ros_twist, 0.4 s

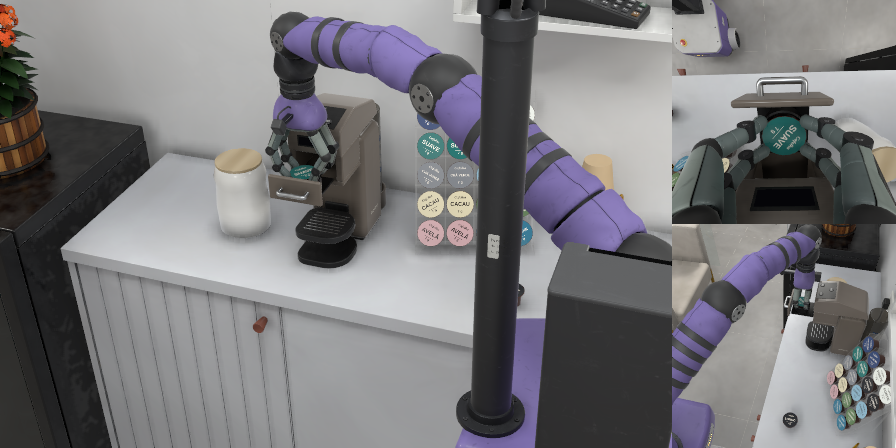R 357 601 230, 0 0 -100, 0 100 0, 35, tips 19 -26 146, 18 26 146, -18 26 147, -18 -25 146. Camera -992 -57 1069, 77 34 -54, 38 -92 -5

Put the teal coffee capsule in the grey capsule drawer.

twist: {linear: {x: 0.000, y: 0.000, z: 0.000}, angular: {x: 0.00, y: 0.00, z: 0.00}}
gripper: {position: 0.041}
thumb: {thumb_x: 0.000, thumb_y: -0.011, thumb_z: 0.001}
index: {index_x: 0.000, index_y: 0.014, index_z: 0.002}
middle: {middle_x: 0.000, middle_y: 0.016, middle_z: 0.002}
ring: {ring_x: 0.000, ring_y: -0.015, ring_z: 0.001}
